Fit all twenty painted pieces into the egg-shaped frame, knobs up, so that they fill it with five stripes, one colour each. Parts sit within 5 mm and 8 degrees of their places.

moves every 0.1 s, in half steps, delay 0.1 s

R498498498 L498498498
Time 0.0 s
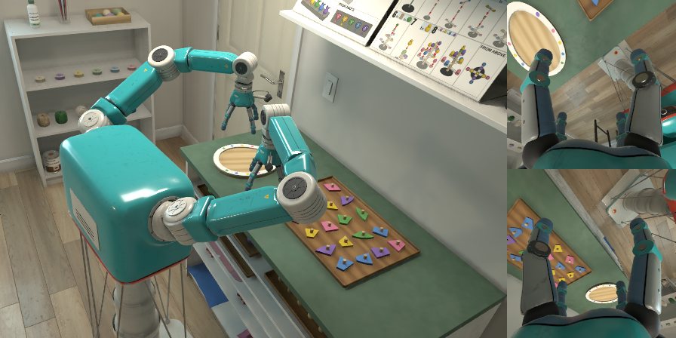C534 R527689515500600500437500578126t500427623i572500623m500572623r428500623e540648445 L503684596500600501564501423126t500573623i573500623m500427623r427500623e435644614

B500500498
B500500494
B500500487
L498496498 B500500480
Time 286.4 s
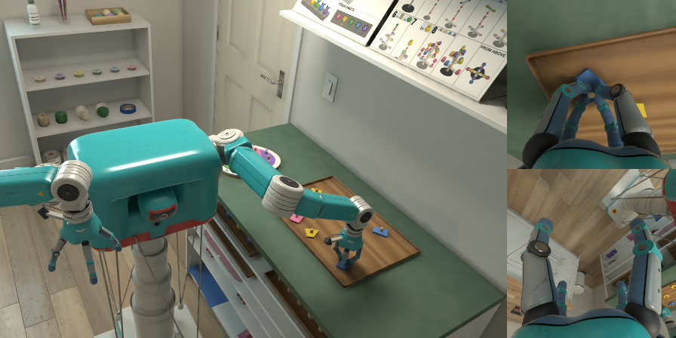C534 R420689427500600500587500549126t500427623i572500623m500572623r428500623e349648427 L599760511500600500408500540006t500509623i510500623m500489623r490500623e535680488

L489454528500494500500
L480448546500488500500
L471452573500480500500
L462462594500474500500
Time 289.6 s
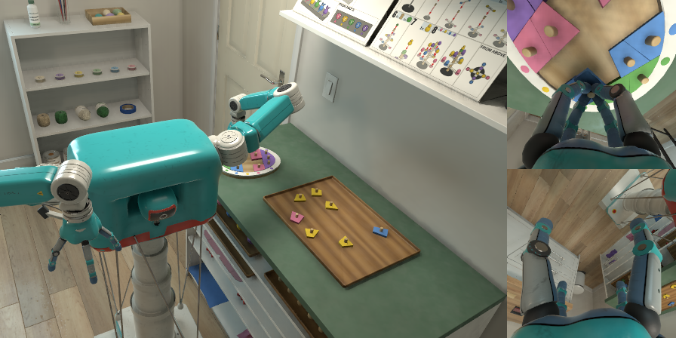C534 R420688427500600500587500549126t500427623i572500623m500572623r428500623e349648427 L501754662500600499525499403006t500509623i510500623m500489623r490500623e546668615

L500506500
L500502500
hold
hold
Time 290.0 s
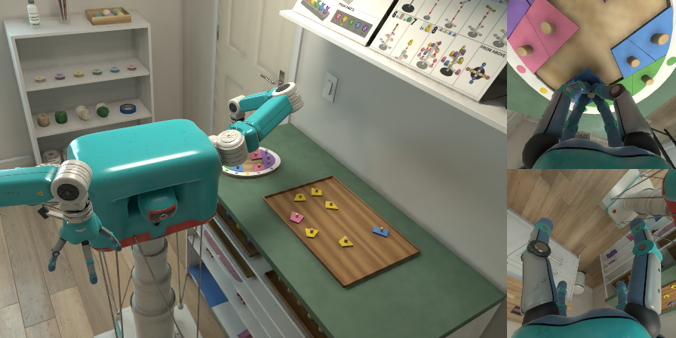C534 R420688427500600500587500549126t500427623i572500623m500572623r428500623e349648427 L501756662500600500525500403006t500509623i510500623m500489623r490500623e545668616

L502502502500498500500
L502506502
L502510502500498500500
L500512500
L496510503
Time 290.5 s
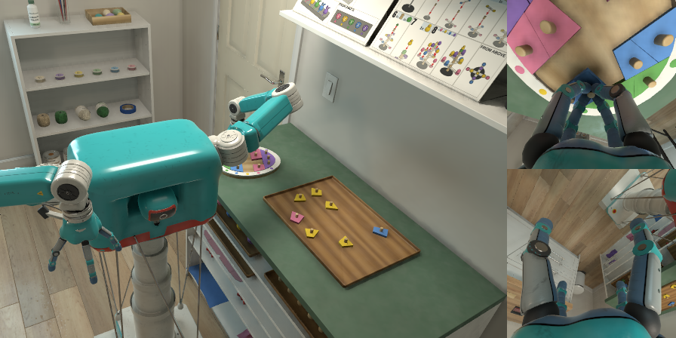C534 R420688427500600500587500549126t500427623i572500623m500572623r428500623e349648427 L501757663500600500526500404006t500509623i510500623m500489623r490500623e544669616

L493506505
L495502505
L496502503
hold
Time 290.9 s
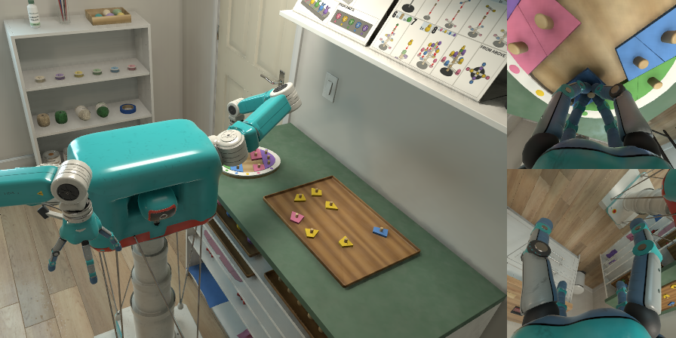C534 R420688427500600500587500549126t500427623i572500623m500572623r428500623e349648427 L500759663500600500527500404006t500509623i510500623m500489623r490500623e543669618

L498500500
L500500500
hold
hold
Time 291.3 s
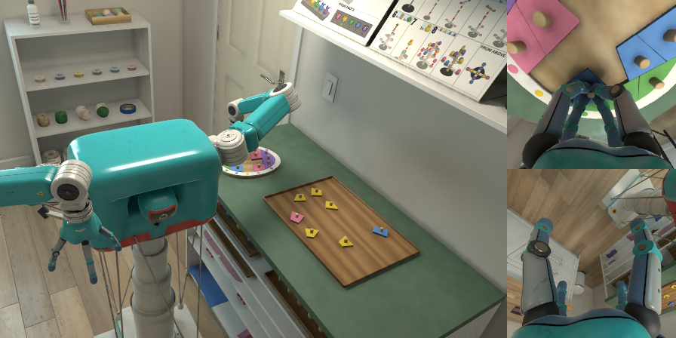C534 R420688427500600500587500549126t500427623i572500623m500572623r428500623e349648427 L500760663500600500527500404006t500509623i510500623m500489623r490500623e543669618

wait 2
Lt500494497i490500495m500509495r509500495
Lt500501500i499500500m500501500r501500500
Lt500502500i502500500m500499500r499500500
Lt500503500i503500500m500497500r498500500
Lt500503499i504500499m500496499r497500499
Lt500503500
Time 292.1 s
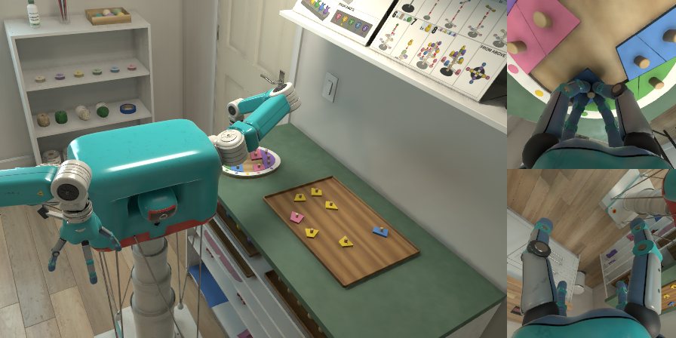C534 R420688427500600500587500549126t500427623i572500623m500572623r428500623e349648427 L500760663500600500527500404011t500512623i512500623m500487623r488500623e543669618

Lm500498500r497500500
Lr498500500
L502490500t500503500i503500500m500498500r497500500
L505476495t500503500r498500500
L516464487500506500500m500499500
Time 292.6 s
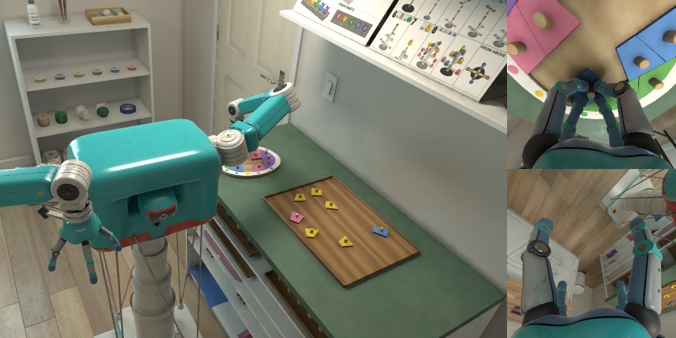C534 R420688427500600500587500549126t500427623i572500623m500572623r428500623e349648427 L500760663500600500527500404017t500514623i515500623m500484623r485500623e543669618

L532458474500514500500
L553460458500522500500
L573468444500530500500
L585480433500540500500
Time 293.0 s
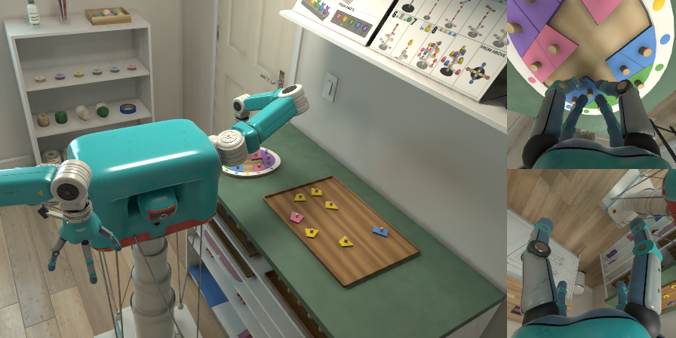C534 R420688427500600500587500549126t500427623i572500623m500572623r428500623e349648427 L507752658500600500517500402020t500517623i517500623m500483623r484500623e552667609

L592490428500548500500
L598496425498554500500
L598498425498558500500e554514386
L598498425500560500500
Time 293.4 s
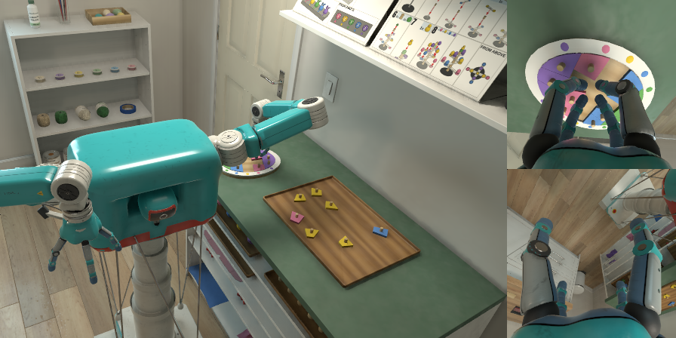C534 R420688427500600500587500549126t500427623i572500623m500572623r428500623e349648427 L527749643500600500483500401020t500517623i517500623m500483623r484500623e567668588

L596500423500562500500
L598498423498564500500
L596498427498566500500
L594498428500568500500
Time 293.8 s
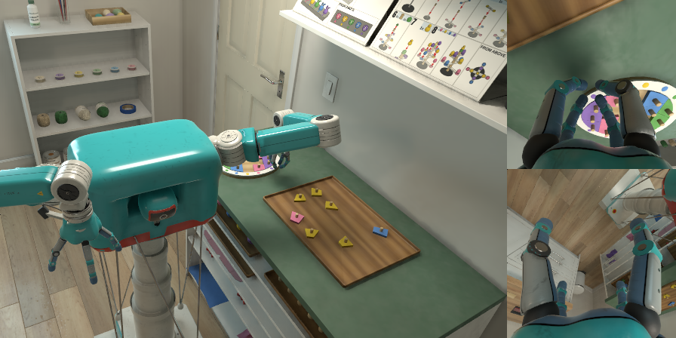C534 R420688427500600500587500549126t500427623i572500623m500572623r428500623e349648427 L546749628500600500445500416020t500517623i517500623m500483623r484500623e574670563

L592500428500566500500
L592498428500566500500
L593498430498566500500
L593498430498566500500
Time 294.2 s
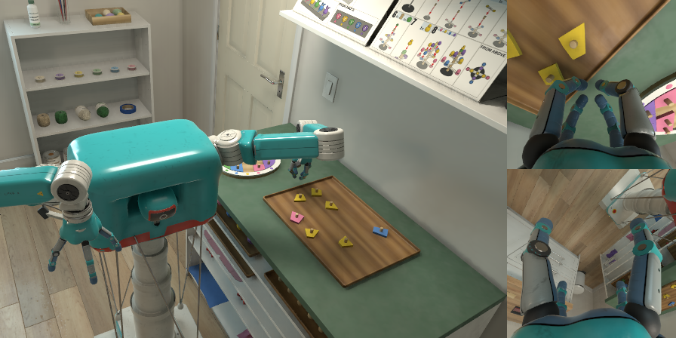C534 R420688427500600500587500549126t500427623i572500623m500572623r428500623e349648427 L569749610500600501409500459020t500517623i517500623m500483623r484500623e572670542

L595500430500566500500
L594498428500566500500
L596498425500566500500
L596498425500566500500
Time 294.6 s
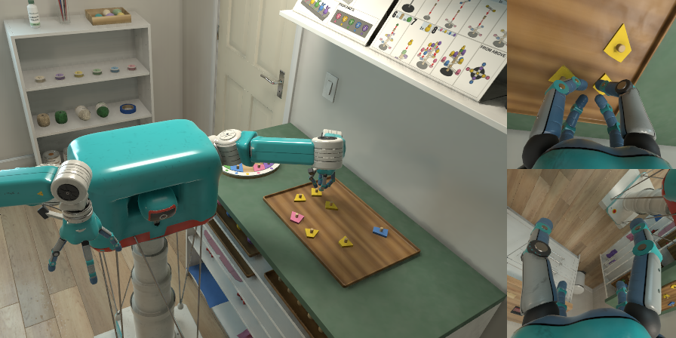C534 R420689427500600500587500549126t500427623i572500623m500572623r428500623e349648427 L589749595500600500400500507020t500517623i517500623m500483623r484500623e569670530

L598500425498564500500
L598498425498560498500
L598498425498558498500
L596500425500556500500
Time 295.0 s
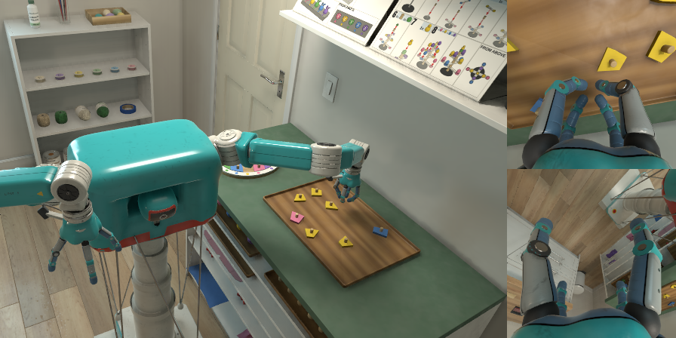C534 R420689427500600500587500549126t500427623i572500623m500572623r428500623e349648427 L608749581499600500412499548020t500517623i517500623m500483623r484500623e568672525

L596504425500552500500
L591508430500544498500
L577514441498534498500
L559518455498522498500
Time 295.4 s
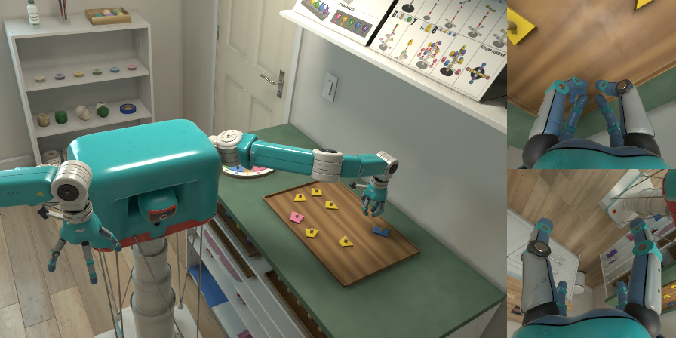C534 R420689427500600500587500549126t500427623i572500623m500572623r428500623e349648427 L631750563499600501441499581020t500517623i517500623m500483623r484500623e570679528

L541520470500514498500
L523520482e507538515
L511516492498502498500
L504508497
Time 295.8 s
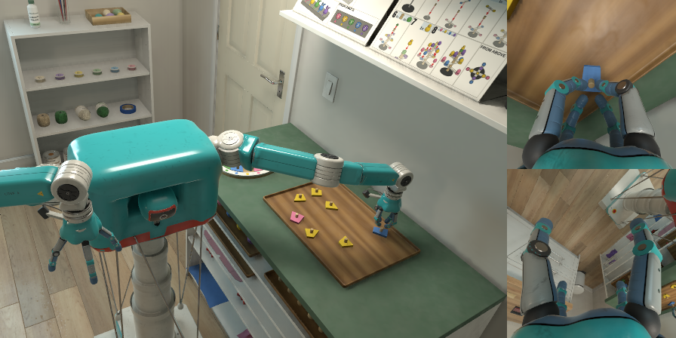C534 R420689427500600500587500549126t500427623i572500623m500572623r428500623e349648427 L641755555500600501451499587020t500517623i517500623m500483623r484500623e573688534

L502502502
L500500502500500500500
hold
hold
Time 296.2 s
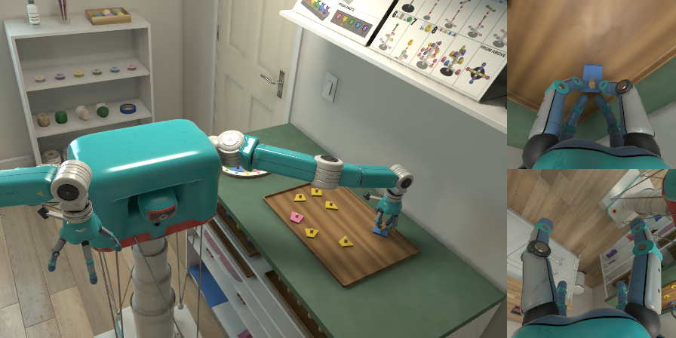C534 R420688427500600500587500549126t500427623i572500623m500572623r428500623e349648427 L641756555500600500451500587020t500517623i517500623m500483623r484500623e573690535

hold
L497502505
L495508507
L495516505e497520494
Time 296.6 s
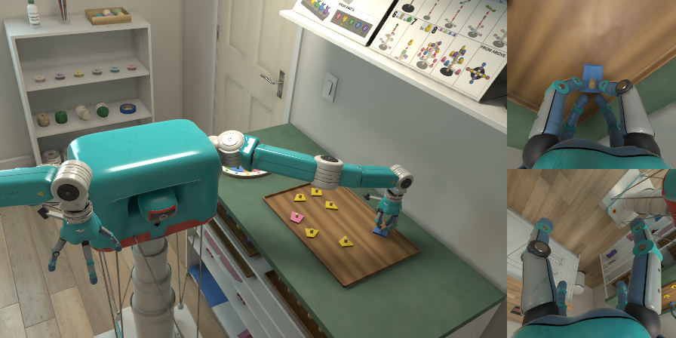C534 R420688427500600500587500549126t500427623i572500623m500572623r428500623e349648427 L641757555500600500451500587020t500517623i517500623m500483623r484500623e573690535

L496518503t500496500i496500500m500503500r503500500e497524496
L498514502t500495500m500504500r504500500e500516502
L500506502i496500500m500504500e500510502
Lt500495500i495500500m500505500r504500500e500506500
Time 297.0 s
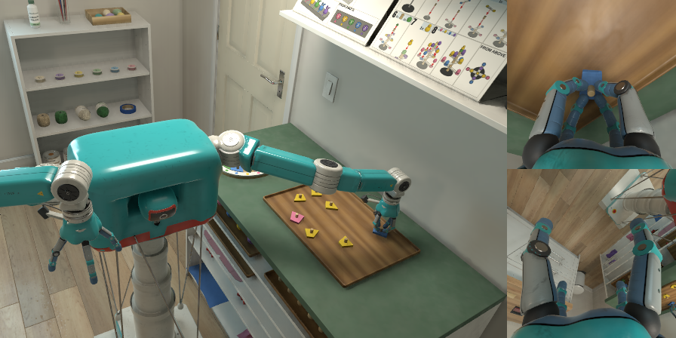C534 R420688427500600500587500549126t500427623i572500623m500572623r428500623e349648427 L641760556500600500451500587016t500514623i515500623m500485623r485500623e573693534

Lt500495500i495500500m500505500r504500500
Lt500495500i495500500m500505500r504500500
Lt500500499i495500500m500500499r503500500
Lt500496497i495500497m500506496r505500497
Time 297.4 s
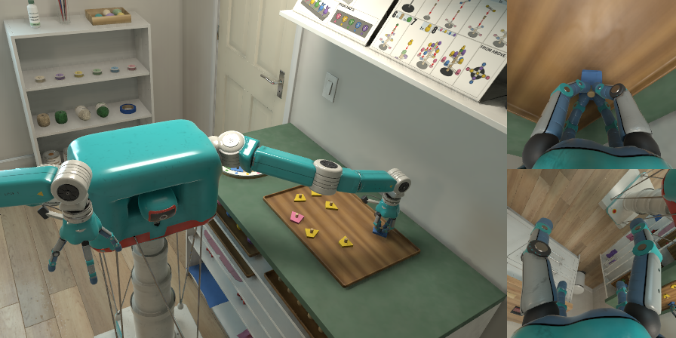C534 R420688427500600500587500549126t500427623i572500623m500572623r428500623e349649427 L641761556500600500451500587009t500510624i511500624m500488624r488500623e573694534

Lt500491495i488500493m500513492r512500493
Lt500487493i483500488m500519489r518500489
L500492500i483500489
L498486500
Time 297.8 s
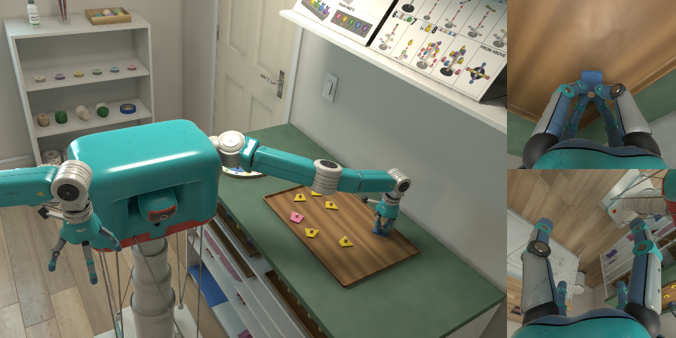C534 R420688427500600500587500549126t500427623i572500623m500572623r428500623e349649427 L641761556500600500451500587007t500509623i510500623m500489622r489500623e573694534

L496474503
L491464508
L475454519
L459450532500498500500
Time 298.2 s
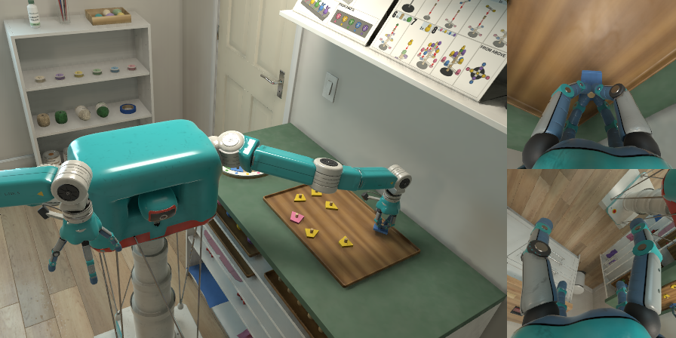C534 R420689427500600500587500549126t500427623i572500623m500572623r428500623e349649427 L640757556500600500451500587006t500509623i509500622m500489622r489500623e572691533

L437452546502494500500
L417462560502494500500
L405478570500492500500
L400490575500490502500
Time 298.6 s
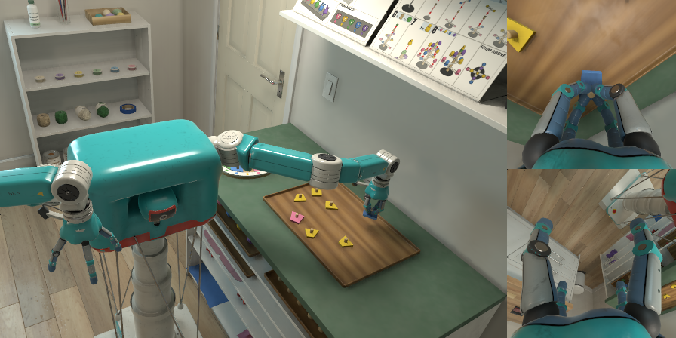C534 R420689427500600500587500549126t500427623i572500623m500572623r428500623e349648427 L627747565501600500449500586006t500509623i509500622m500489622r490500623e569681524

L396496578500490502500
L396496578500490502500
L396496578500488502500
L396498578502488502500
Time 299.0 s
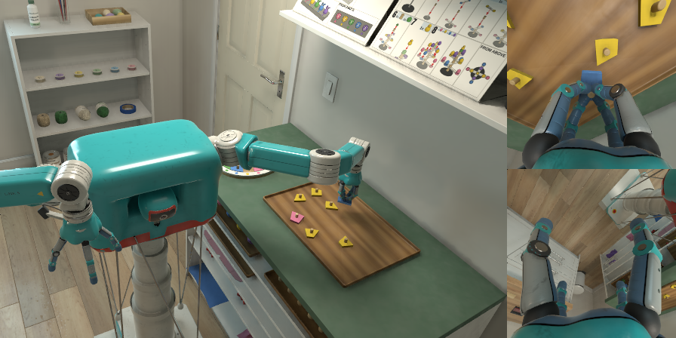C534 R420689427500600500587500549126t500427623i572500623m500572623r428500623e349649427 L608746579501600500443501582006t500509623i509500622m500489622r490500623e567676522

L396498576502488502500
L394498576500486502500
L396498576500486500500
L396498578500488500500
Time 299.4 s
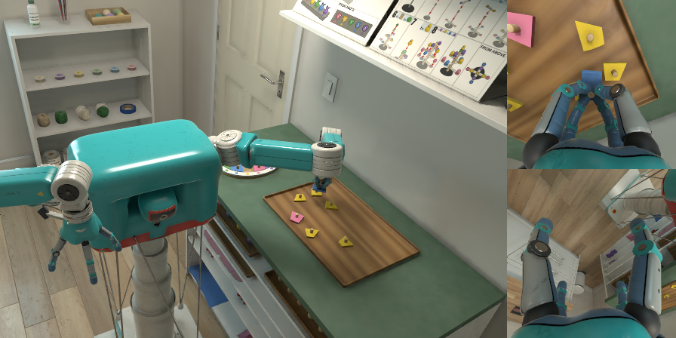C534 R420689427500600500587500549126t500427623i572500623m500572623r428500623e349649427 L583746597500600500435500576006t500509623i509500622m500489622r490500623e569673529

L396496578500488502500
L398496576500486502500
L396498576500486502500
L396498578500488500500
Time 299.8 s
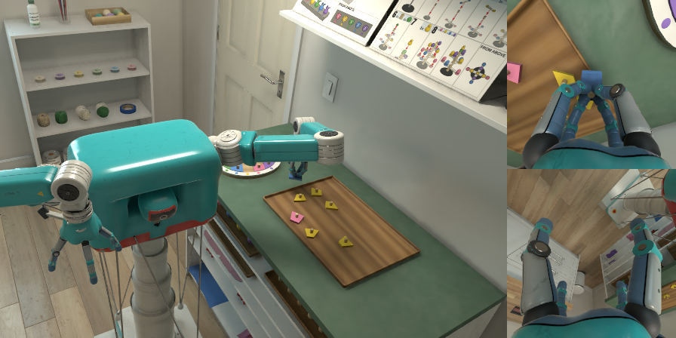C534 R420688427500600500587500549126t500427623i572500623m500572623r428500623e349649427 L563746612500600500429500570006t500509623i509500622m500489622r490500623e573672546

L396498576500488500500m499517491r518500489
L398498576500488502500
L398498576500490502500
L398498576500490500500
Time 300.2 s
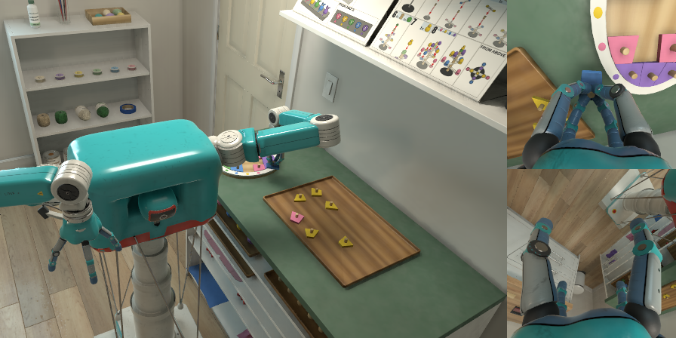C534 R420688427500600500587500549126t500427623i572500623m500572623r428500623e349649427 L538746630500600500422500562006t500509623i509500623m500489623r490500623e573671570

L396502576500490500500
L400506573502492500500
L414516563502494502500
L432524551500494502500
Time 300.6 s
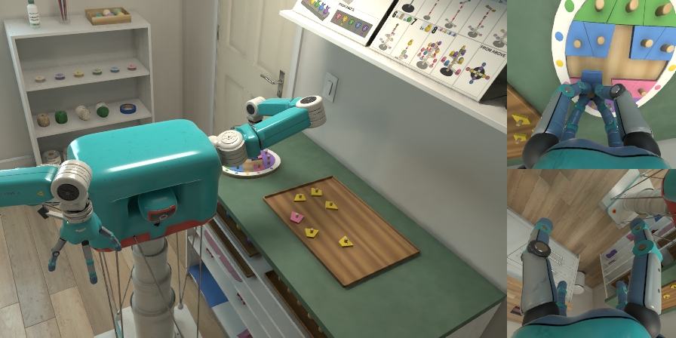C534 R420688427500600500587500549126t500427623i572500623m500572623r428500623e349649427 L516747646501600500418501557006t500509623i509500623m500489623r490500623e562668596

L456530535
L471530522
L486522511
L495514505
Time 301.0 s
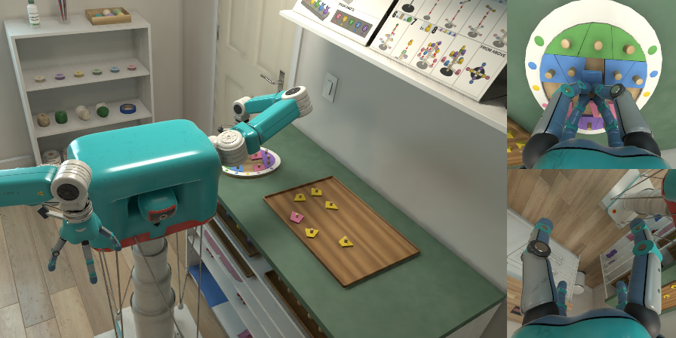C534 R420688427500600500587500549126t500427623i572500623m500572623r428500623e349649427 L505754654500600499416500555006t500509623i509500623m500489623r490500623e552668609

Lm499517490
L500500500
Li484499490m499517490r518499489
Li484499490m499517490r518499489
Li484499490m499517490r518499489
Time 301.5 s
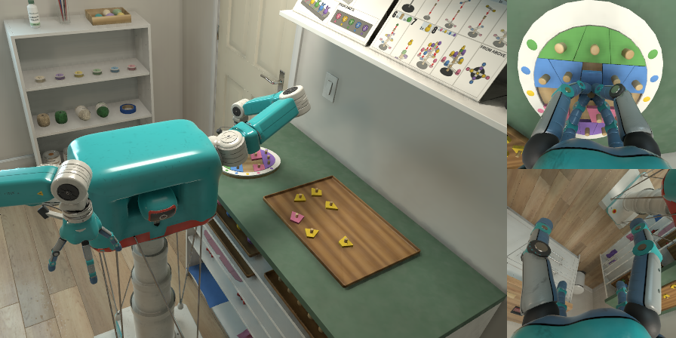C534 R420688427500600500587500549126t500427623i572500623m500572623r428500623e349649427 L504756655500600500416500555006t500509623i509500623m500489623r490500623e551668610

Li484499490m499517490r518499489
L500500500i484499490m499517490r518499489
L500504500i484499490m499517490
L502508502i484499490m499517490
L502510502i484499490m499517490
L500512500i484499490m498517490
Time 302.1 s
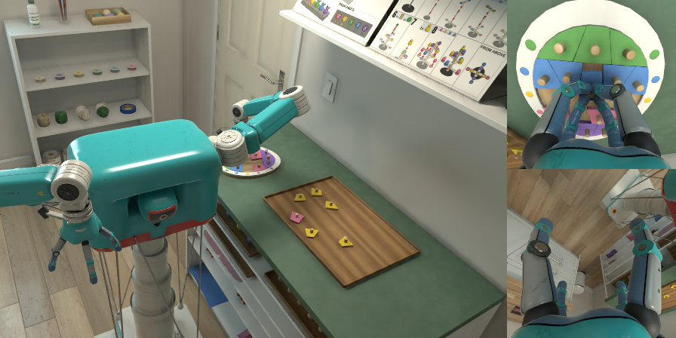C534 R420688427500600500587500549126t500427623i572500623m500572623r428500623e349649427 L504757655500600500416500555006t500509623i509500623m500489623r490500623e551668611

L489510498i484499490m498517490
L481506497i484499490m498517490r518499488
L484502499i484499490m498517490r518499488
L492500499i484499490m498517490r518499488
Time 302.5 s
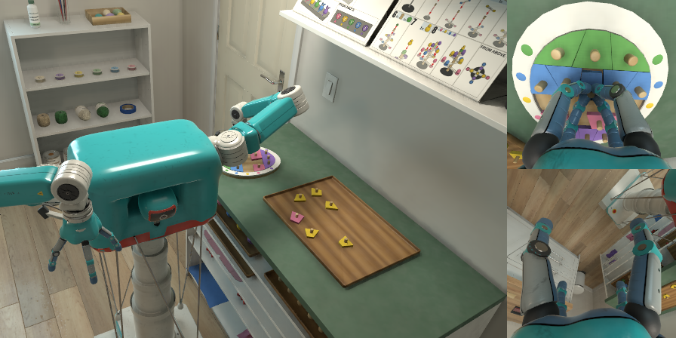C534 R420688427500600500587500549126t500427623i572500623m500572623r428500623e349649427 L503759654500600500416500555006t500509623i509500623m500489623r490500623e549669612

L498500500i484499490m498517490r518499489
L498502500i484499490m498517490r518499489
Li484499490m498517490r518499489
Li484499490m498517490r518499489
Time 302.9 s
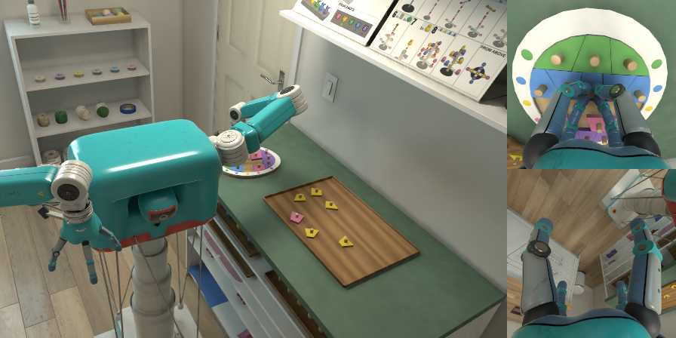C534 R420688427500600500587500549126t500427623i572500623m500572623r428500623e349649427 L502760654500600500416500555006t500509623i509500623m500489623r490500622e548669613

Li484499490m498517490r518499489
Li484499490m498517490r518499489
Lt500492495i488499493m499513493r514499492
Lt500497499i496500498m500505498r505500498
Lt500501500i501500500m500499500r499500500
Lt500502500i502500500m500498500r498500500
Lt500503500i503500500m500497500r497500500
Lt500503500i503500500
hold
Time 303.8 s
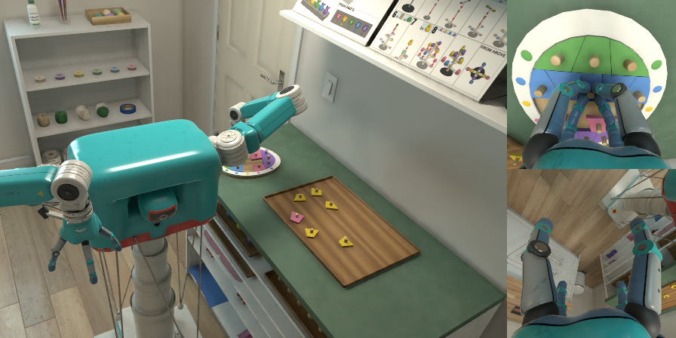C534 R420688427500600500587500549126t500427623i572500623m500572623r428500623e349649427 L502760654500600500416500555011t500511623i511500623m500486623r487500623e548669613

hold
L500496500t500504500i503500500m500498500r498500500
L504484497i503500500r497500500
L511470492i503500500
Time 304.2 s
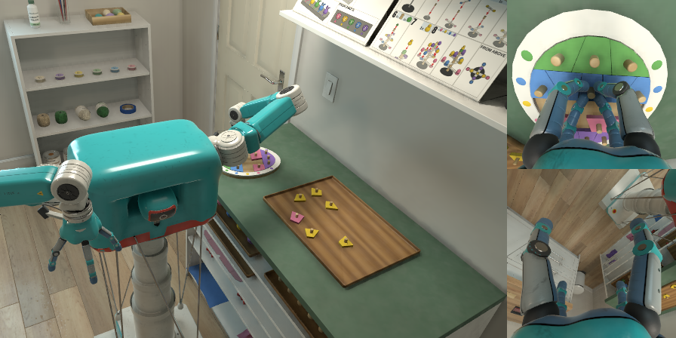C534 R420688427500600500587500549126t500427623i572500623m500572623r428500623e349649427 L502760654500600500416500555017t500514623i514500623m500484623r485500623e548669613

L525460481t500502500
L541458468
L560464452500498500500
L576472439
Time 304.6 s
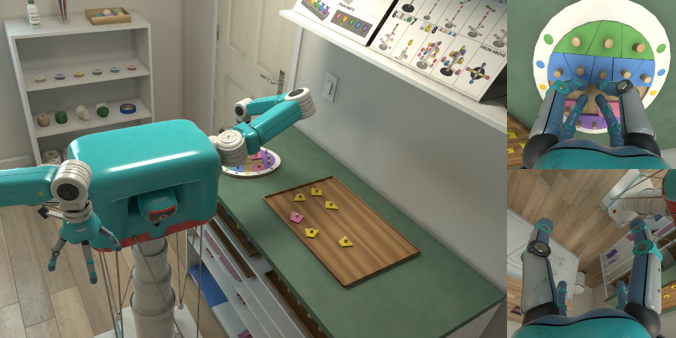C534 R420688427500600500587500549126t500427623i572500623m500572623r428500623e349648427 L508752649500600500416500555020t500517623i517500623m500483623r483500623e555668606

L584484428500496500500
L585494419
L581498412500496498500
L579498410500494498500e536510373
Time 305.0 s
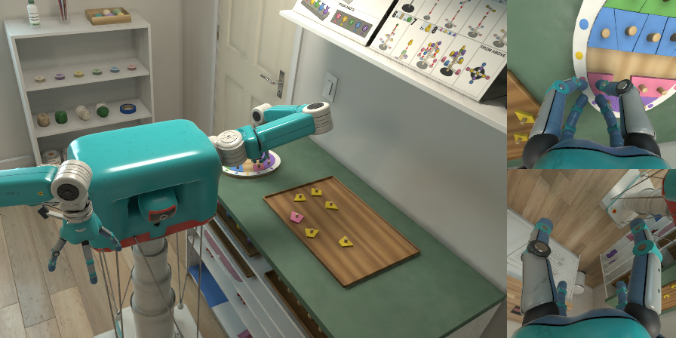C534 R420688427500600500587500549126t500427623i572500623m500572623r428500623e349649427 L524749635500600500415499553021t500517623i517500623m500483623r483500623e568669584

L576498407e524512367
L572500403498496500500
L567500400498494500500
L563498399500494498500
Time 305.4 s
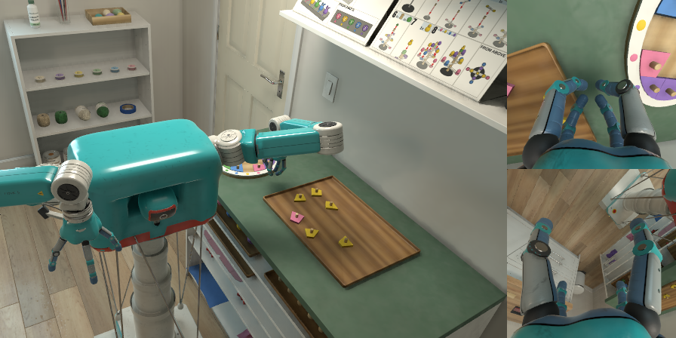C534 R420688427500600500587500549126t500427623i572500623m500572623r428500623e349648427 L543749612500600500413500549021t500517623i517500623m500483623r483500623e574670555

L558498396500496498500
L552498395500496500500
L547502392498496500500
L543506392498496498500
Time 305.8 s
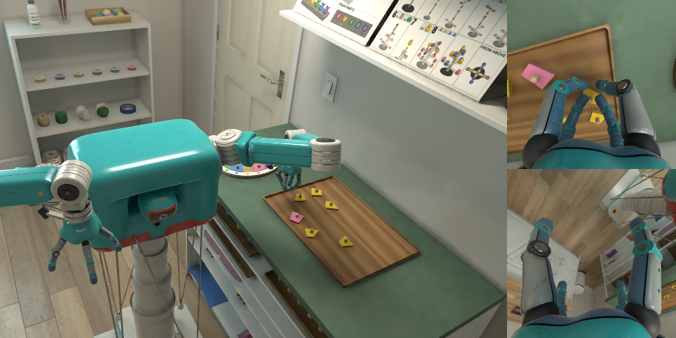C534 R420689427500600500587500549126t500427623i572500623m500572623r428500623e349648427 L555749589500600501411499546021t500517623i517500623m500483623r483500623e567668526

L535510404500496498500
L524516422
L516522444
L512522463498498500500
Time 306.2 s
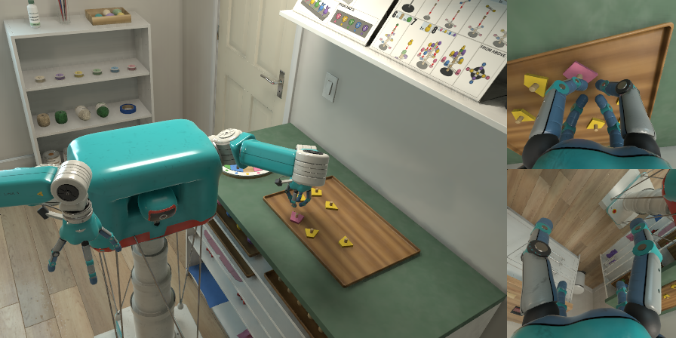C534 R420689427500600500587500549126t500427623i572500623m500572623r428500623e349648427 L562752570500600501410500544021t500517623i517500623m500483623r483500623e554667506

L507516482
L503512493
hold
hold
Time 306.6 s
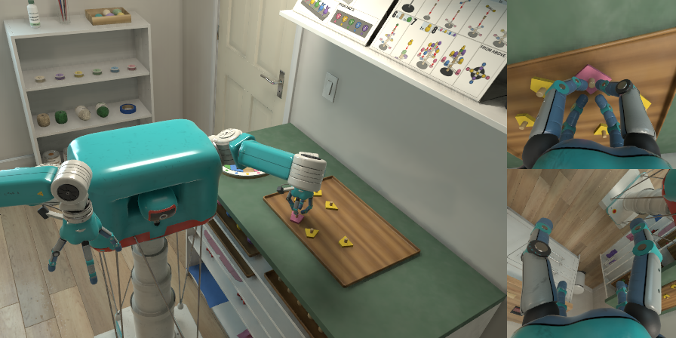C534 R420688427500600500587500549126t500427623i572500623m500572623r428500623e349648427 L564756566500600500410500543021t500517623i517500623m500483623r483500623e552669503

L498498502
hold
hold
L498506502
L496512503
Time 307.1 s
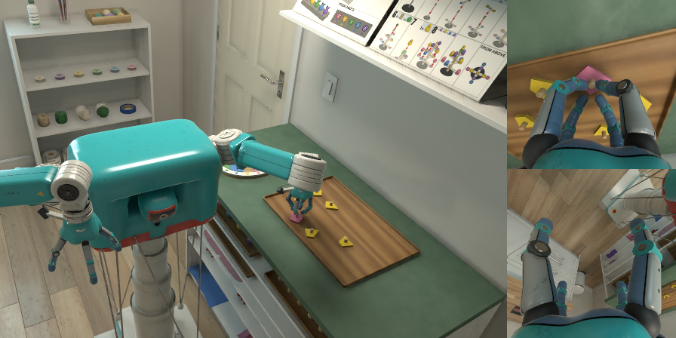C534 R420688427500600500587500549126t500427623i572500623m500572623r428500623e349648427 L563756566500600500410500543021t500517623i517500623m500483623r483500623e552669503

L496518503
L498520500t500496500i496500500m500504500r504500500
L500514502t500495500m500505500r505500500
L500506502i496500500m500505500
